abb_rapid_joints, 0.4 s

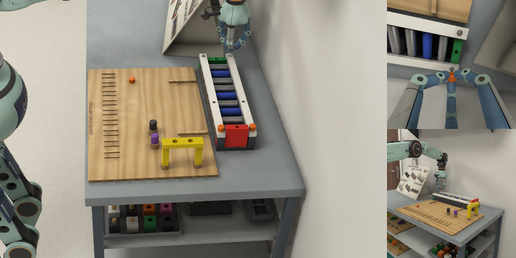R joints -11 68 31 0 75 -60, 703 138 956, 4 1 -100, 33 94 2, 11, tips 0 -13 145, 13 7 146, -12 6 146. Torso joints 320. Base. Camera 344 -1460 1951, 13 77 -63, 99 -11 6
MoveAbsJ [-11.0,68.2,30.6,-0.5,75.1,-59.5], vmax, fine, tool0;
g_MoveTo 11.3;
Set_thumb [0.0,-12.8,145.0];
Set_index [12.8,6.6,145.5];
Set_middle [-12.2,6.4,145.7];
Set_torso [320.1];
Set_base [0.0,0.0,0.0];

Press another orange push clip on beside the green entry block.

MoveAbsJ [-10.9,67.0,33.8,-0.4,72.5,-59.6], vmax, fine, tool0;
g_MoveTo 0.0;
Set_thumb [0.0,5.0,134.8];
Set_index [-11.9,-6.8,128.8];
Set_middle [12.9,-7.4,128.6];
